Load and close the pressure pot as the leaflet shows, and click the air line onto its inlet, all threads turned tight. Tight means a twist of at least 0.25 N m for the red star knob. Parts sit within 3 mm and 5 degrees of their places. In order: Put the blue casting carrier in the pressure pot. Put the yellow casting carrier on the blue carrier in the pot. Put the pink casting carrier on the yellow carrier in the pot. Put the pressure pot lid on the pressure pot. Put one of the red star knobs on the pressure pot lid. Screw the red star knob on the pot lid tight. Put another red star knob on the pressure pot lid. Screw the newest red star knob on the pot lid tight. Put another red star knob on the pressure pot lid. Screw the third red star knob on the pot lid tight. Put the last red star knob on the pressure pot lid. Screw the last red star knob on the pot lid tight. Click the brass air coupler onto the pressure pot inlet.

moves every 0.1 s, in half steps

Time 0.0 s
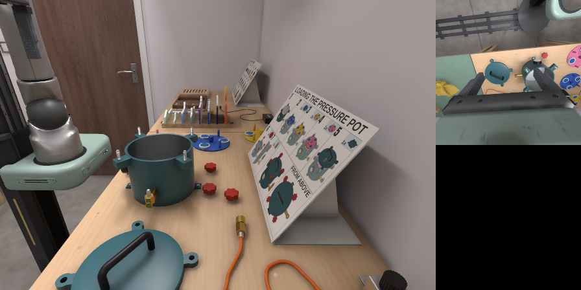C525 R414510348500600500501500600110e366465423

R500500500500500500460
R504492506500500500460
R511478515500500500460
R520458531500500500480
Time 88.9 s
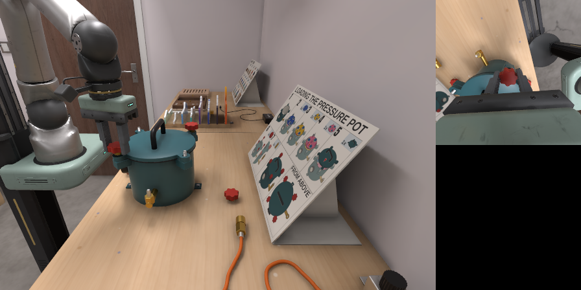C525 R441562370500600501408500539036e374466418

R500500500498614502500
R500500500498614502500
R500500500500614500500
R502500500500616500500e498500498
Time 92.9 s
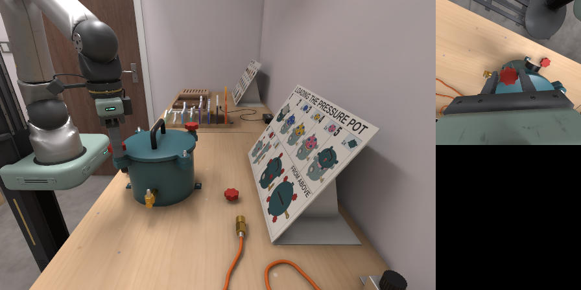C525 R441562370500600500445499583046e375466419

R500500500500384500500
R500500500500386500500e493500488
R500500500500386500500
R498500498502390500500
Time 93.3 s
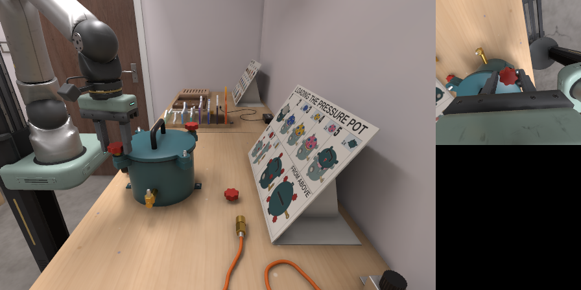C525 R441562370499600500400499509046e373466417

R500500500502410500500
R500500500500436498500
R500500500500466498500
R500500500500490500500
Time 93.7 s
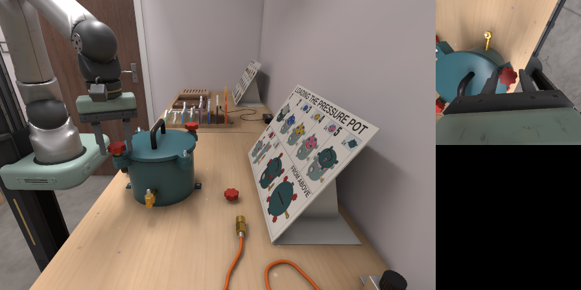C525 R441562370500600500409500459046e373466417

hold
hold
R500500500500526500485
R500500500500554500500
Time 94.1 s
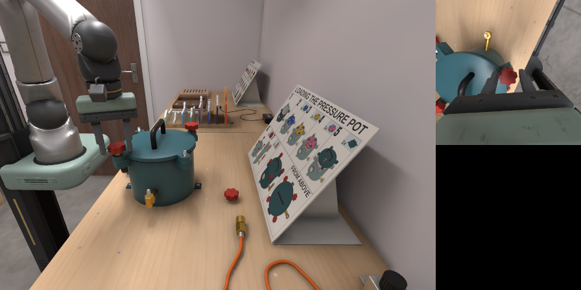C525 R441562370500600500406500466041e373466417

R500500500498582500500
R500500500498604500500
R500500500500612500500
R500500500500614500500
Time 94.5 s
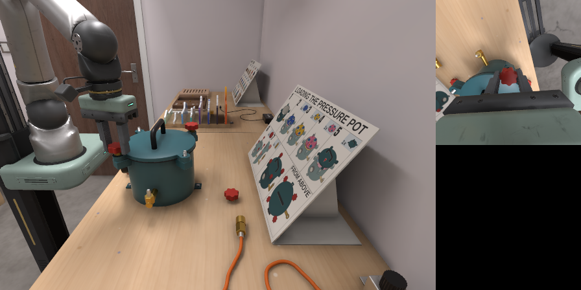C525 R441562370500600500408500538036e374466418

R500500500500616502500
R500500500500616502500
R500500500500614502500
R500500500500614500500
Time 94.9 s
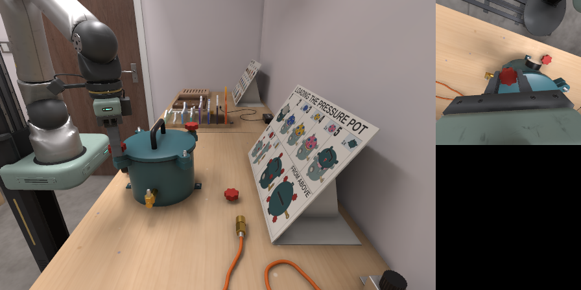C525 R441562370500600500472500596036e375466419

R500500500500614500500
R500498498500614502500
R500498498500614502500
R500498498498614500500
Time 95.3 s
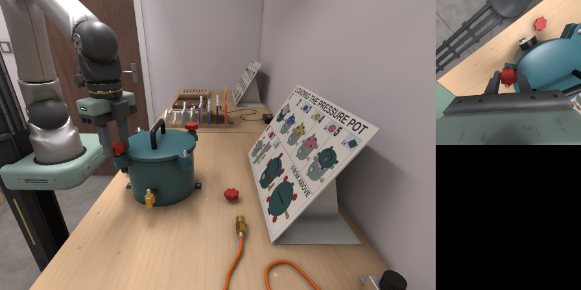C525 R441562371499600501556500583036e376466420

R500498498498616500500
R500498498498616500500
R500498498498614500500
R500498498498614500500e498500498
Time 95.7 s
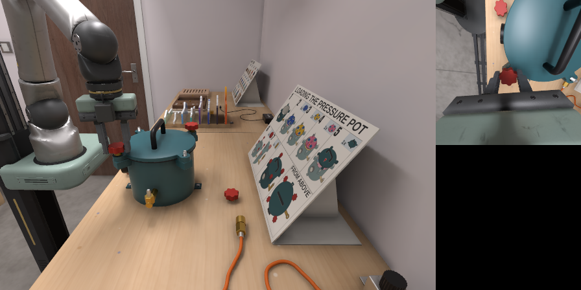C525 R441562371500600501598500519036e376466421

R500498498498616502500
R500498498500616502500
R500498498500614502500
R498498498498614502500
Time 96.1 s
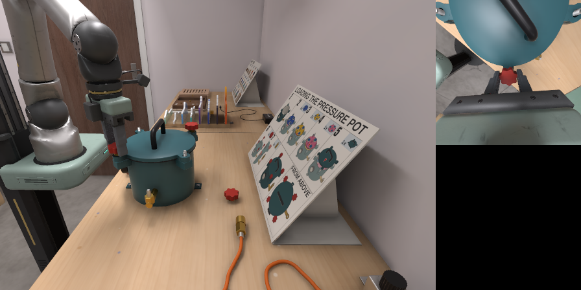C525 R441562371500600501569500428036e377466421

R498498498498614502500
R498498498500610500500
R498498498500590500500
R498498498500560502510
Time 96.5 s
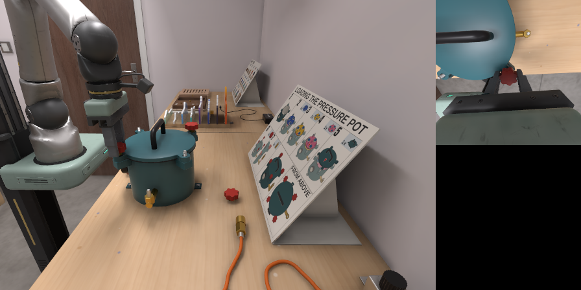C525 R441562370500600500496500400035e377466423

R498498498500510502500
R500498500500460500500
R500500502500422500500
R500500500500396500500
